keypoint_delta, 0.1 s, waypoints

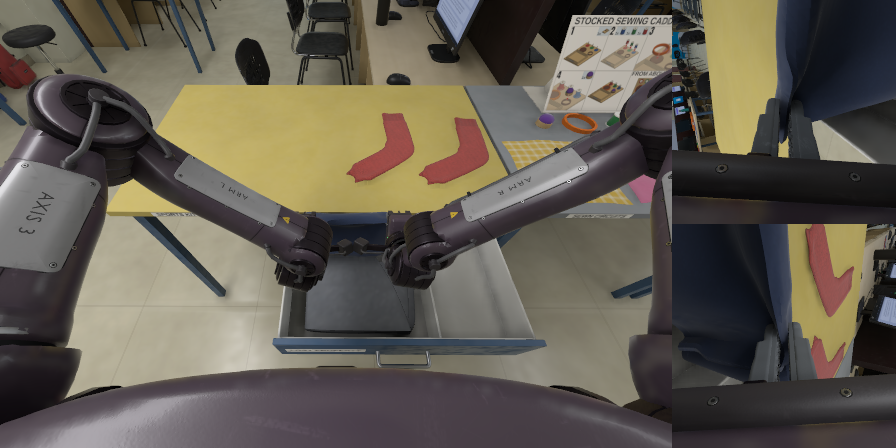R 135 533 381, 1 50 87, 0 -87 50, 7. L -66 534 380, 1 49 87, 0 87 -49, 7. Base. Head 0 55. Camera 739, 0 82 57, 100 0 0

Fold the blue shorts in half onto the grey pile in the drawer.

R501511495499498502499506498 L500511496500496503500508496 B500500500 E500499
